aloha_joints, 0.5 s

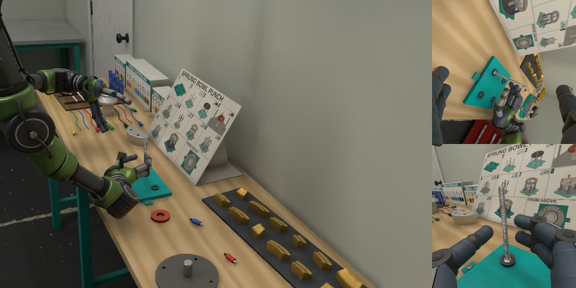R joints -5 7 39 101 -80 -46, 511 1 88, 77 64 2, 64 -77 1, 26, tips 0 -22 145, 12 21 147, -12 21 146. L joints 28 -10 90 95 -77 83, 493 194 166, 49 -62 -61, 43 -43 79, 126, tips 0 75 145, 12 -74 147, -12 -74 147. Torso joints 835. Base. Camera 63 -1190 783, 47 77 -44, 87 -48 9
[0.485, -0.171, 1.576, 1.655, -1.350, 1.443, 1.00, 0.000, 0.075, 0.145, 0.012, -0.074, 0.147, -0.012, -0.074, 0.147, -0.080, 0.124, 0.677, 1.763, -1.397, -0.811, 0.20, 0.000, -0.022, 0.145, 0.012, 0.021, 0.147, -0.012, 0.021, 0.146, 0.835, 0.000, 0.000, 0.000]

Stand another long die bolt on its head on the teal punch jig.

[0.484, -0.168, 1.571, 1.654, -1.348, 1.441, 1.00, 0.000, 0.075, 0.145, 0.012, -0.074, 0.147, -0.012, -0.074, 0.147, 0.007, 0.000, 1.064, 1.338, -1.513, -0.874, 0.20, 0.000, -0.021, 0.145, 0.012, 0.021, 0.146, -0.012, 0.021, 0.146, 0.835, 0.000, 0.000, 0.000]
